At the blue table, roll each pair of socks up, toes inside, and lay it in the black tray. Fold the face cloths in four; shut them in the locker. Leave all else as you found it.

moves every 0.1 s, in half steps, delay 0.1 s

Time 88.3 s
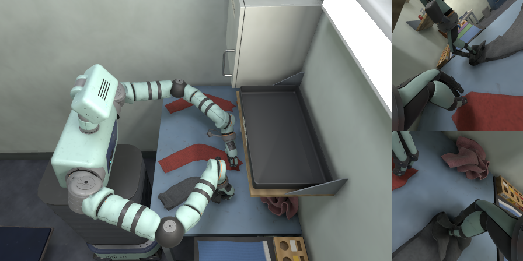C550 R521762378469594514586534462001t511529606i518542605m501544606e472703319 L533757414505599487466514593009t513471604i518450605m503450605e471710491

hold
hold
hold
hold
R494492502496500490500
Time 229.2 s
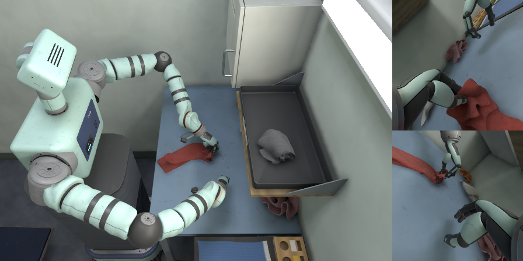C550 R519751377504600507550492586039t512513604i517566605m504566605e460674310 L512754429515599495409515538001t514470605i518456606m503458606e455675496

L494492501490496475500
L494492503490494475500
L492492503490494475500e475542514
L494492501490494475500
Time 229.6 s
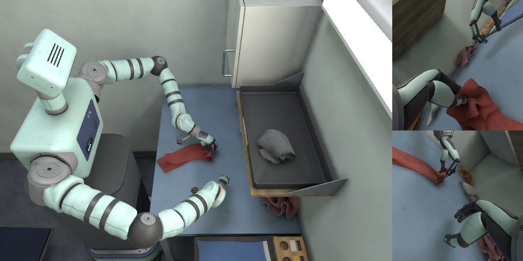C550 R519751377504600507550492586039t512513604i517566605m504566605e460674310 L511752429532594489412534532001t513470605i518456606m503458606e449684501

L494494501490494477500
L494496501
hold
L498498498500500498500
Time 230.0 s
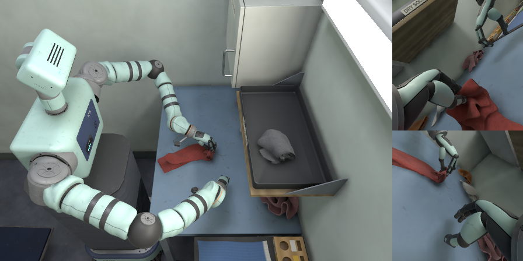C550 R519751378504600507550492586039t512513604i517566605m504566605e460674310 L511751430544589485416546527001t513470605i518456606m503458606e444691504

hold
hold
R492496503500498498500 L490494503499498494500
R487496505500496498500 L483492504497496488500
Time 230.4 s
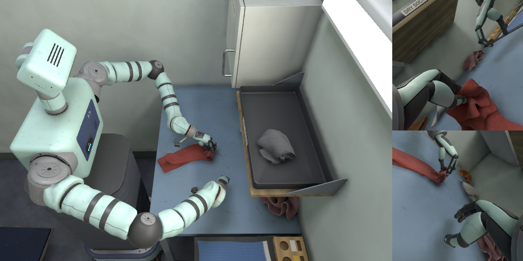C550 R519751378504600507549492587039t512513604i517566605m504566605e460674310 L511751429545588485416548527001t513470605i518455606m503458606e444692504

R485496507500496500500 L481492506496496483500
R485498507500494500500 L479490506496496483500
R487498507500494500500 L480490504495496485500
R487496505502494500500 L482492504495496485500
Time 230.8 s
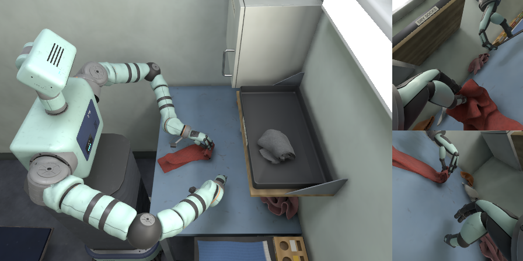C550 R517751379505600507546492588039t512513604i517566605m504566605e460674310 L507749431555582485421557523001t513470605i518455606m503458606e439696506

R485496507502494500500 L480496504497494488500t505462478
R485498507500496500500 L478500504499494492500
R485498505500496500500 L478504504498494496500e490512499
R487496507500494500500 L478504504498494496500
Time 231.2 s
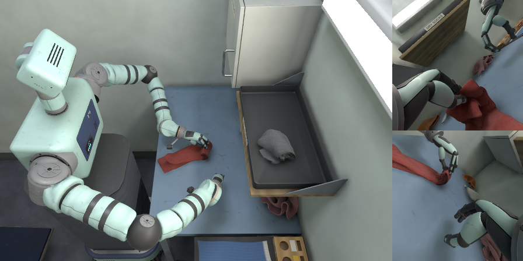C550 R514751380504600508542491590039t512513604i517566605m504566605e459675309 L503749432561578485425563519001t513470605i518455606m503458606e435701507

R487496507500494500500 L478504502499494494500
R485498505500494500500 L478504504498494496500
R485496505500494500500 L480504504498494496500
R485496507500494500500 L480506504498494496500
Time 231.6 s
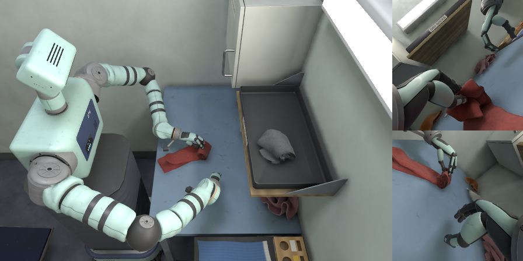C550 R512751382504600508538491592039t512513604i517566605m504566605e459675309 L499751433564575487426566514001t513470605i518455606m503457606e431704507

R485496507500496500500 L480508502500494496500
R487496507500496500500 L480510502500494498500
R487498505500494500500 L482514502500494500500
R485498507500494500500 L482514502500494500500
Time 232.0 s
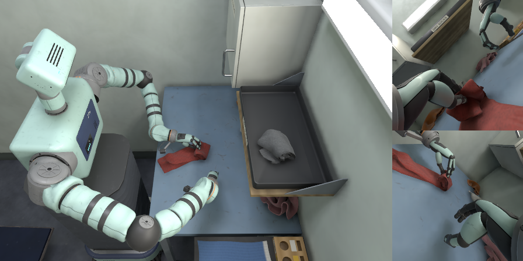C550 R509751383503600508535491593039t512513604i517566605m504566605e459675309 L495754434566574490427567511001t513470605i518455606m503457606e428708507

R485496507500494500500 L482514502500494500500
R487496505 L484512502500494500500e495510493
R492496503500498500500 L488506501
hold
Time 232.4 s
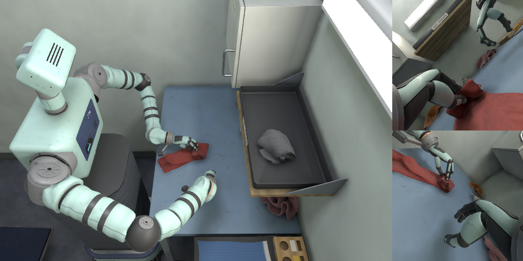C550 R507751384503600508532491595039t512513604i517566605m504566605e459675308 L491757434566574493426567508001t513470605i518455606m503457606e425712506

R498498500 L498498500
hold
hold
hold
L498498500501500506500t504467482i497524487m502511493
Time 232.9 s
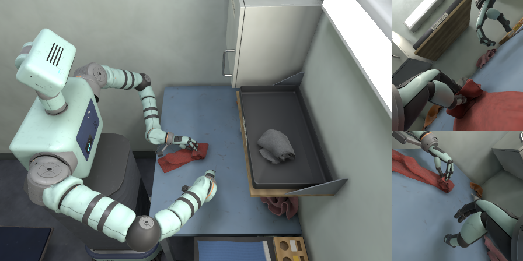C550 R507751385503600508531491595039t512513604i517566605m504566605e459675309 L491757434566574493426567508001t513470605i518455606m503457606e425712506

L496498502503500512500t501489496i499503498m501494499
L496498502502500516500t500517501i500477501m500474501
L496498502500500516500t500528500i500473500m501473500
L496496502500500516500t501532499i499474498m502477498
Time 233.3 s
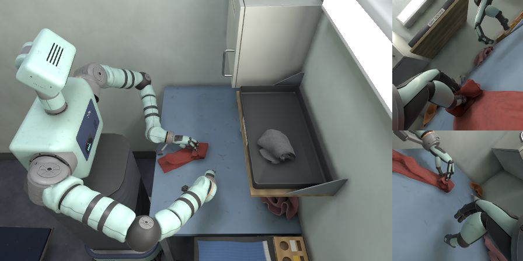C550 R507751385503600508531491595039t512513604i517566605m504566605e459675309 L491758435560580494421560509007t512470604i518451607m502449607e426710506

L496496502502500516500t500519499i499484498m502486498
L496498502502500516500t500507499
L494498501502500516500i500498500m500497500
L494498501502500516500
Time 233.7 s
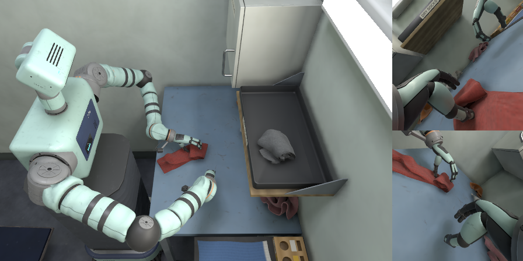C550 R507751385503600508531491595039t512513604i517566605m504566605e459675309 L490758435550587495414550509060t513497605i517424606m504425605e427708508

L496498502500500516500e516482502
L496496502500500516500
L492496499502500518500
L492496499502500518500
